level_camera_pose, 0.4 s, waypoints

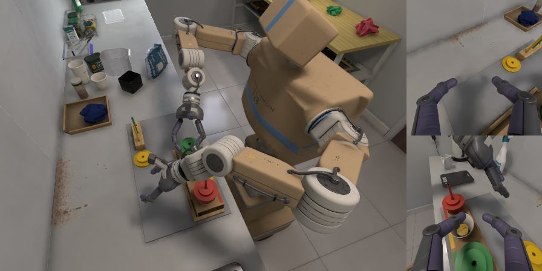R -56 592 437, -9 54 -84, -99 1 12, 30, tips 0 -24 146, 0 23 147. L -164 609 315, -69 71 15, 21 0 98, 66, tips 0 42 146, 0 -41 146. Base. Camera 1614, 0 77 64, 100 0 0
R486648359491554416401501512030t500500500i500500500 L459652329431571515521500598066t500500500i500500500 B500500500

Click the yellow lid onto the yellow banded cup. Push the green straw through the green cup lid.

R459649386469564429409502542031 L450664354433571524534500594066
